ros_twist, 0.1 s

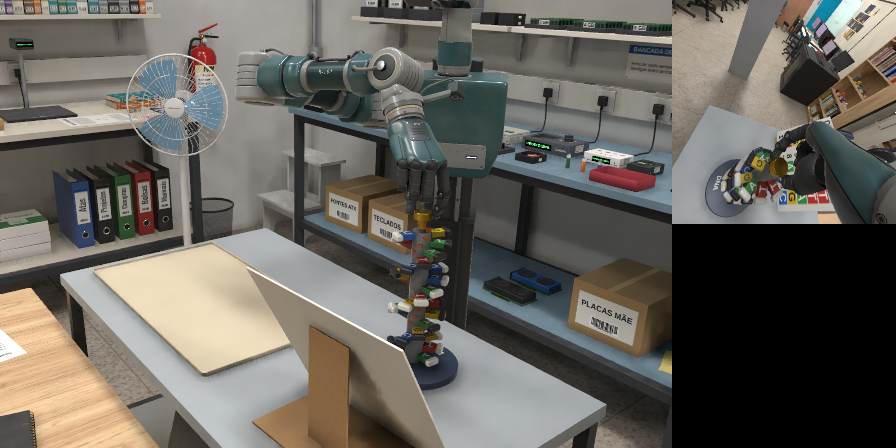R 573 5 1134, 0 0 -100, 85 52 0, 3, tips -1 34 124, 30 60 125, 7 44 69, -10 42 62, -22 41 56. Base. Camera 1581 106 1457, -92 -22 -33, -24 97 2

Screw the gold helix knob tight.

twist: {linear: {x: 0.000, y: 0.000, z: 0.000}, angular: {x: 0.00, y: 0.00, z: 0.00}}
gripper: {position: 0.000}
thumb: {thumb_x: 0.025, thumb_y: -0.003, thumb_z: -0.002}
index: {index_x: 0.000, index_y: 0.000, index_z: 0.000}
middle: {middle_x: 0.000, middle_y: 0.000, middle_z: 0.000}
ring: {ring_x: 0.000, ring_y: 0.000, ring_z: 0.000}
little: {little_x: 0.000, little_y: 0.000, little_z: 0.000}
cmd_vel: {linear: {x: 0.000, y: 0.000}, angular: {z: 0.00}}
